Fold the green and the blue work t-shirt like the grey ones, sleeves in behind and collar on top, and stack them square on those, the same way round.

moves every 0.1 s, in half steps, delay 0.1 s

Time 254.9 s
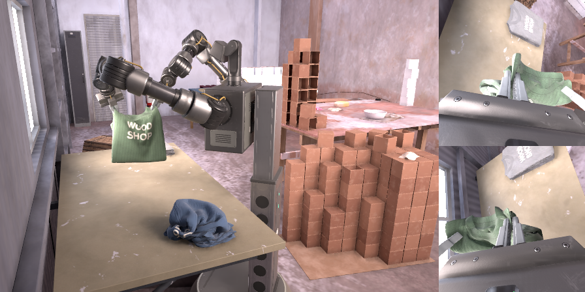C516 R419573675454577544588531537006e472492693 L378573657500577564588469537007e412520558

hold
hold
R494500517500490500500e508488520 L503498503500490500500
R487500534500482500500e518478540 L504498508500480500500
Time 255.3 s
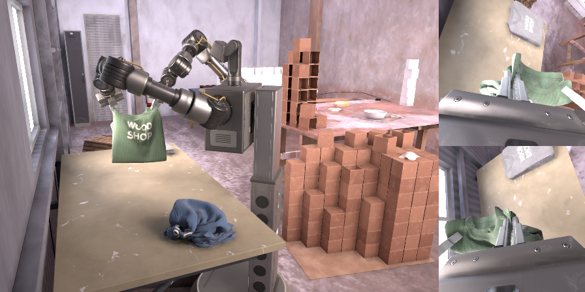C516 R419573676453577543586531540006e473491695 L378573657499577564586469540007e412520557

R487500540500478500500e523476545 L504498512500478500500
R487498540499476502500e524478548 L506498513500478500500
R485498539499476502500e517484556 L505498510500478500500
R484498537500478500500 L504500508500476500500
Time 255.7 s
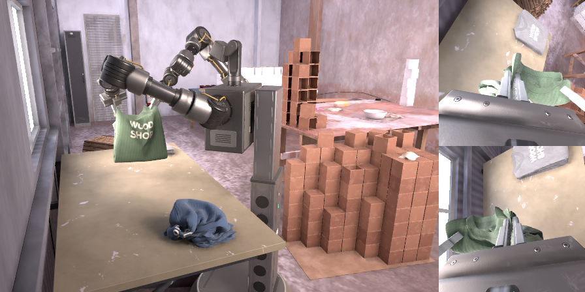C516 R415573684446577534578531554006e477487706 L379573659488577563579469553007e413519558

R484500537500478500500 L504500508500476500500
R483500539500476500500 L504500508500478500500e505484510
R485500539500476500500 L503498509500478500500
R487498538500478500500e502516577 L505498510499476502500
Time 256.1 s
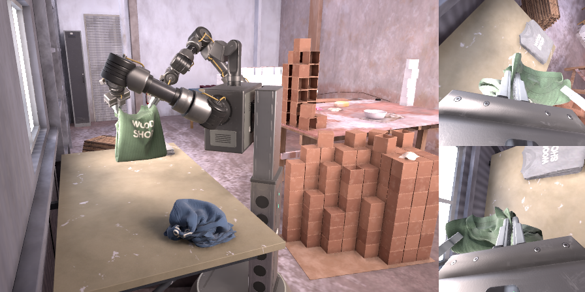C516 R412573693441577525568531566006e478488721 L379573661477577560568469566007e413516560

R484498535500478500500 L509498511499476502500
R483498532503478499500 L511500512500478500500
R483500532504478499500 L513500513500478500500
R484500530503478499500 L513498513500478500500
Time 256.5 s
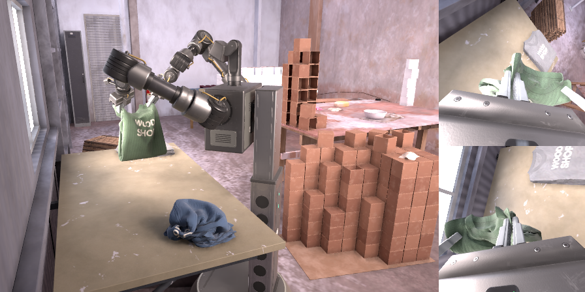C516 R408573700438577516557529577006e479491735 L381573664467577555556469577007e414513565

R485498533503478499500 L514498515500478500500
R485498533503476499500 L514500515498478499500
R483498532503478499500 L514500515498478499500
R483500532505478497500 L514498515500478500500
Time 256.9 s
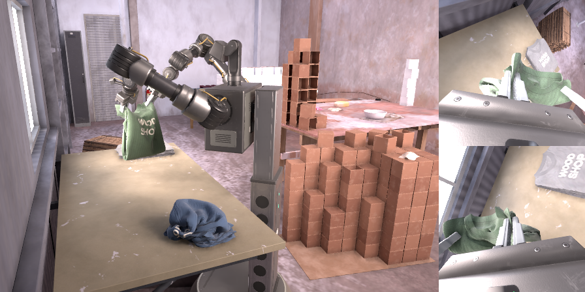C516 R404573707437578507543527586006e481496748 L384573667458577549543470585007e415509573

R484500530505478497500 L515498513500476500500
R486498529503478499500 L511500510500478500500
R494498519502486501500 L508500507500486500500
hold
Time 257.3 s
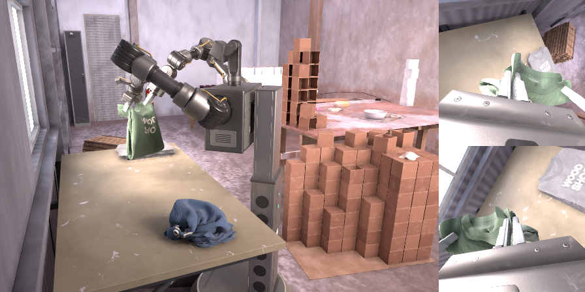C516 R401573713438578500531525592006e484500756 L387573670452577542530469590007e417506580

hold
hold
hold
hold
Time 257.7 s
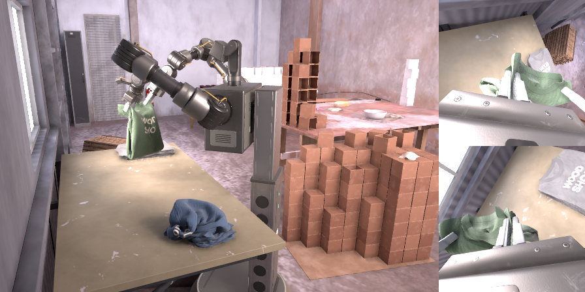C516 R401573712438578500531524592006e484500756 L386573669452577542530469590007e417506581

R501500504 L501500503
L501500503
L500500500
hold
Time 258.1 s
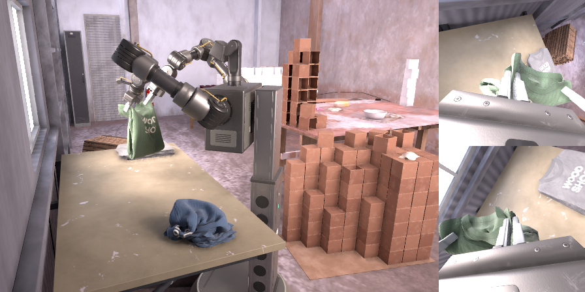C516 R401573713438578500531524592006e484500757 L387573670452577542530469590007e417506581

hold
hold
B497500500
B488500500
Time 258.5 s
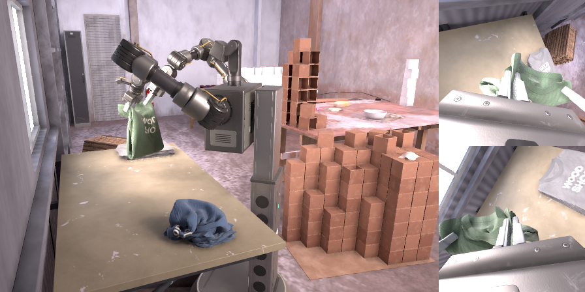C516 R401573713438578500531524592006e484500756 L387573670452577542530469590007e417506581

B476500500
L509494497500500500500 B465500500
L512492496 B454500500
B446500500
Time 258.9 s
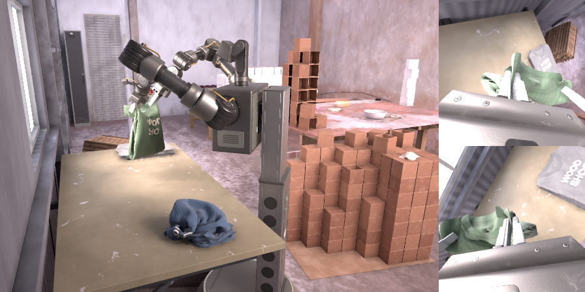C516 R415573708438578500531524592006e498500752 L400573665452577542530469590007e431506576

B440500500
B437500500
B437500500
R503498499 B440500500
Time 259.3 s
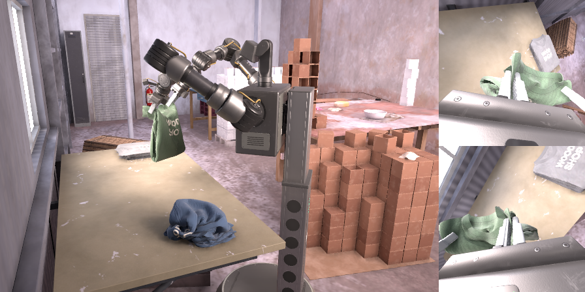C516 R441573699438578500531524592006e524500743 L426573656452577542530469590007e457506567

B444500499
B451500499
B462500500
B473500500
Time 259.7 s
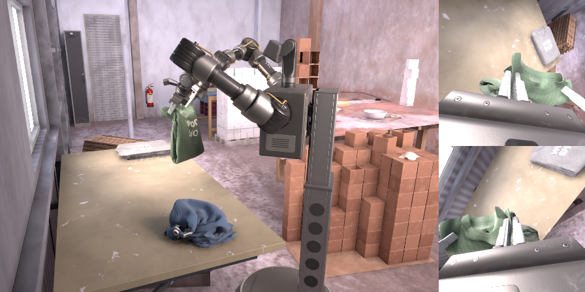C516 R463572692437578500531524592006e544500736 L448572649452577543531469590007e477506560

B485500500
B495500498
B500500492
B501500483
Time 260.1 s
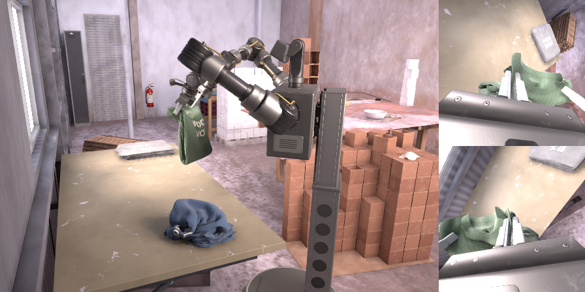C516 R466573692438578501532524592006e549500735 L451573649452577543531469590007e480506560

B500500473
L505496504 B500500463
R508498503 B500500454
L503500503 B500500447
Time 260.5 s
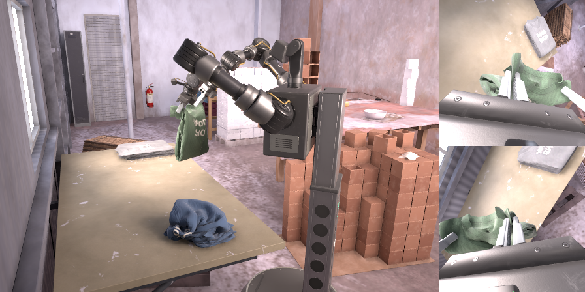C516 R475573706438578508541524588006e562500740 L455572665457577548541469586007e475506573

R501500504 B500500441
B500500435
B500500429
B500500424
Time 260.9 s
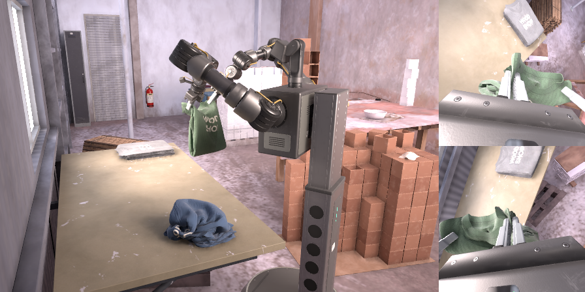C516 R495573728441578519558524578006e587500744 L467573692468577555557469576007e469506598

L504498501 B500500421
B500500422
L500498500500502500500 B500500421
R501500498498502499500 B500500421
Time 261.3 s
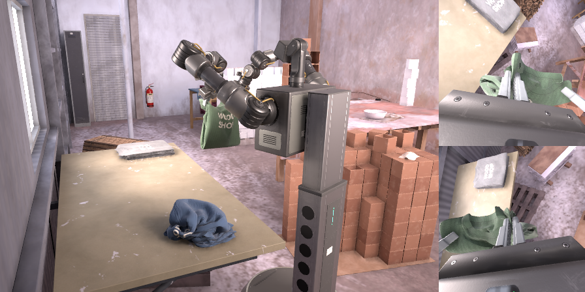C516 R525573749447578533575524562006e618500742 L490573721482577561574469560007e468506629

B500500423
B500500426
B500500429
B500500435
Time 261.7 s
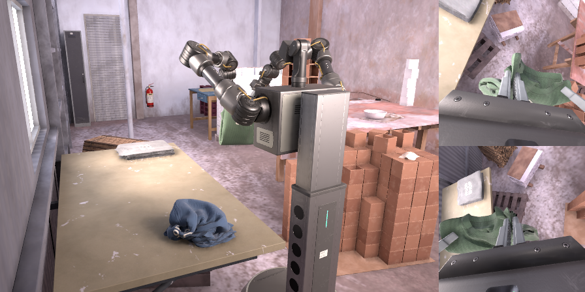C516 R557573762456578544587525542006e647501734 L516573742497577564585469542007e474506658

B500500443
B500500449
R497498497501500498500 L497500497 B500500457
B500500466
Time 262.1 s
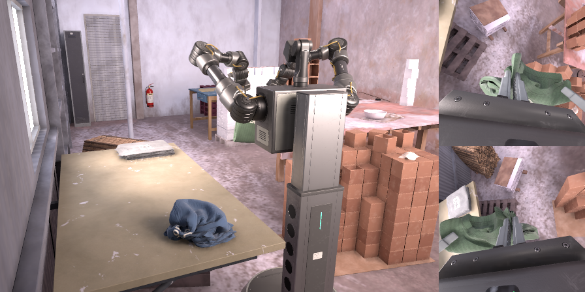C516 R581573766464578550593525528006e664501724 L537573753507577563591469528007e482506677

B500500475
L496498499 B500500484
R496498501 L495498496
hold
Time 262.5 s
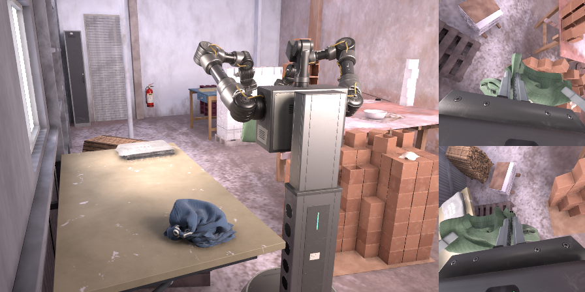C516 R589573767467578552594524523006e670500720 L544573756510577563592469523007e485506682

R496500499 L498500499
L500500500
hold
hold
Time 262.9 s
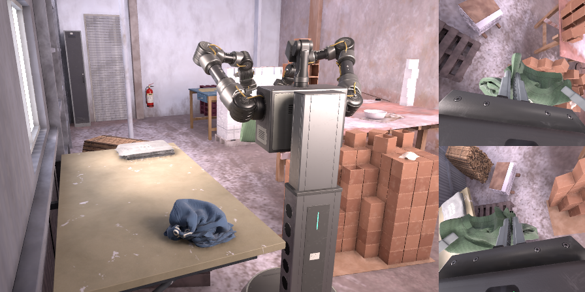C516 R588573767467579552594524524006e669500720 L544573756510577563592469523007e485506682

hold
hold
hold
hold
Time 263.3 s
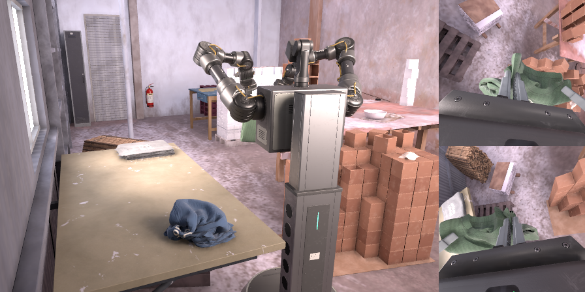C516 R588573767467579552594524524006e669500720 L544573756510577563592469523007e485506682

hold
hold
hold
hold
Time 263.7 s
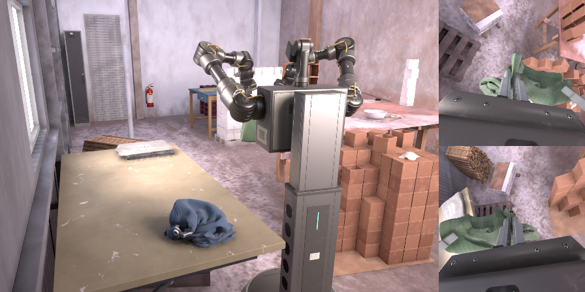C516 R588573767467579552594524524006e669500720 L544573756510577563592469523007e485506682

hold
hold
hold
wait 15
B500500494
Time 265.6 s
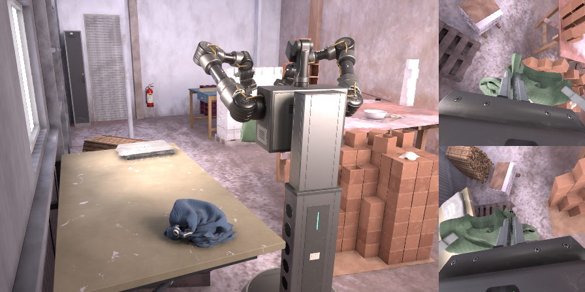C516 R588573767467579552594524524006e669500720 L544573756510577563592469523007e485506682

B500500487
B500500485
B501500492
B506500498
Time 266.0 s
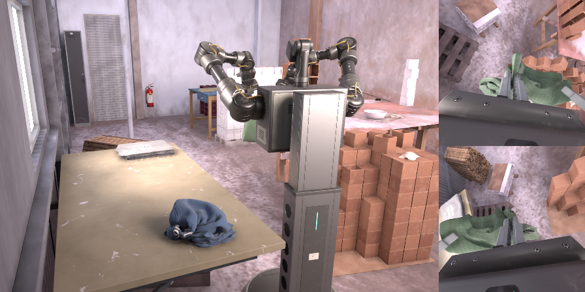C516 R593573767468579553595524520006e673500718 L548573757512577563593469520007e487506686

B515500501
B526500501
B535500501
B543500501
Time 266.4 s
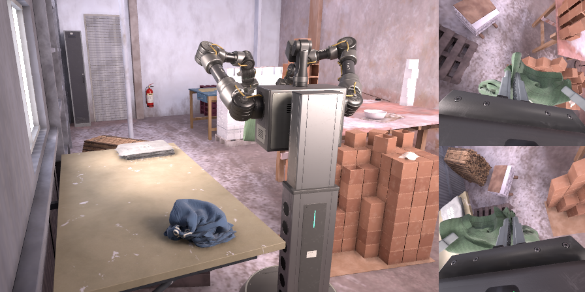C516 R591572774468578554595524521006e670500728 L546572764512577563593469520007e485506696

B550500501
B557500501
B562500501
B565500501
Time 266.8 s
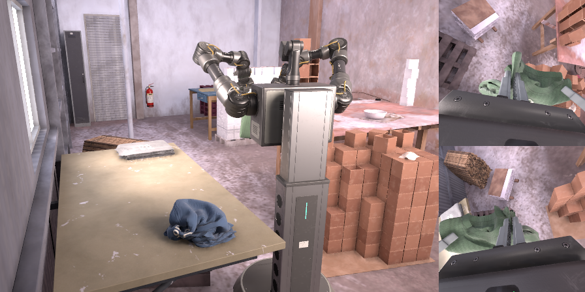C516 R586572797468578553595524521006e665500752 L542572787512577563593469520007e480506719

B567500500
B567500500
B567500501
B565500501
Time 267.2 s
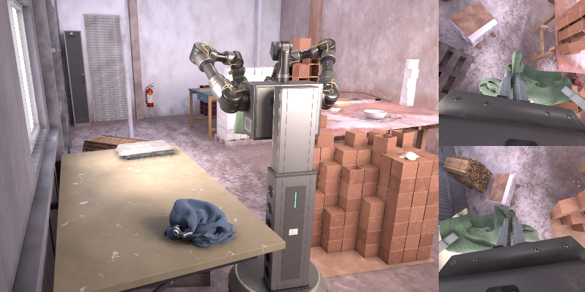C516 R580573826468579553595524521006e659500781 L535573817512577563593469520007e473506748

B561500501
B555500501
B549500500
B543500500
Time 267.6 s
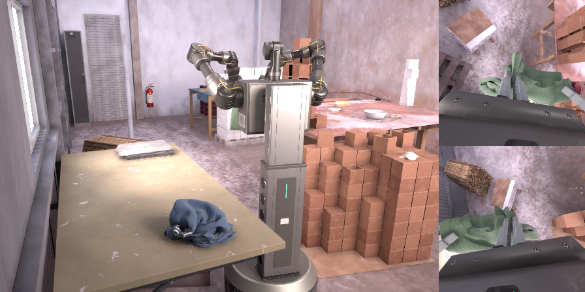C516 R573573852468579553595524521006e653500806 L529573842512577562593469521007e468506772

B535500500
B525500500
B515500500
B506500500
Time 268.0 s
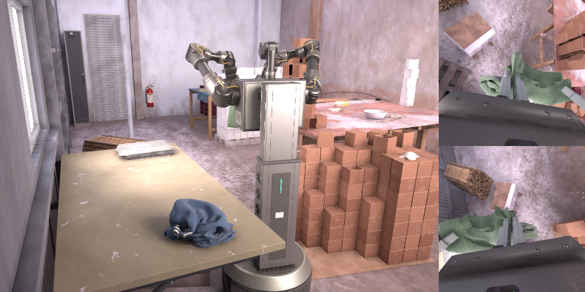C516 R570573866468579553595524521006e650500818 L526573856512577562593469521007e465506784

hold
B501500500
B502500500
B503500500
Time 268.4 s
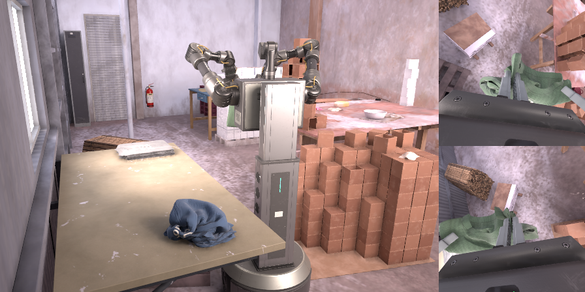C516 R570572866468578553595524521006e650500818 L526572856512577563593469520007e465506785

B504500500
B505500500
B506500500
B507500500
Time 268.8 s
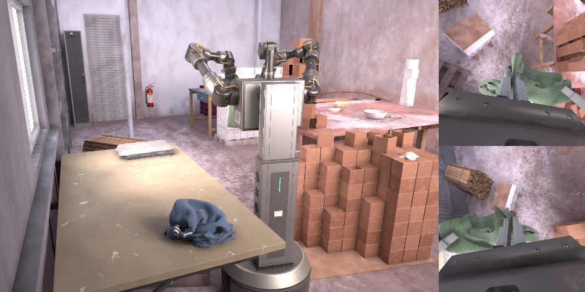C516 R570573868468579553595524521006e650500820 L525573858512577563593469521007e465506787

B507500500
B508500500
B509500500
B509500500
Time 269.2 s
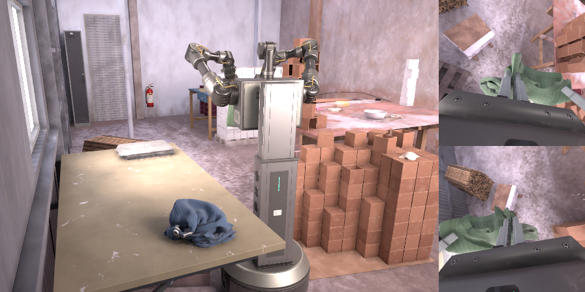C516 R569573872468579553595524521006e649500824 L525573862512577563593469521007e464506790

B509500500
B510500500
B510500500
B510500501
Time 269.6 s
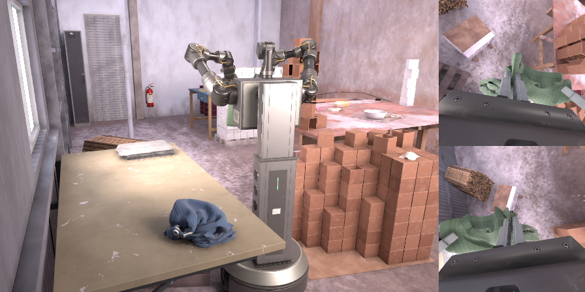C516 R568573875468579553595524521006e648500828 L524573866512577563593469521007e463506794

B511500501
B511500500
B510500500
B510500500
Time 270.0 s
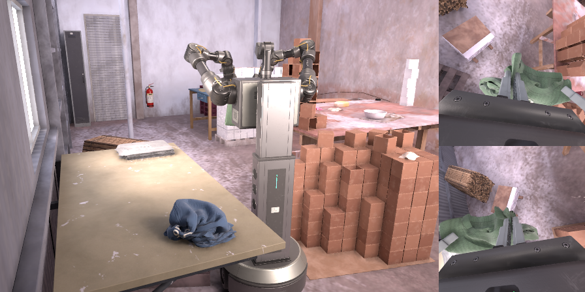C516 R567573880468579553595524521006e647500833 L523573870512577563593469521007e462506799

B510500500
B510500500
B510500500
B510500500
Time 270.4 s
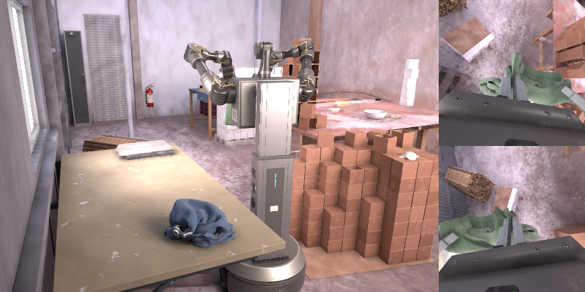C516 R566573884468579553595524521006e646500837 L522573874512577563593469521007e461506803

B509500500
B508500500
B508500500
B507500500
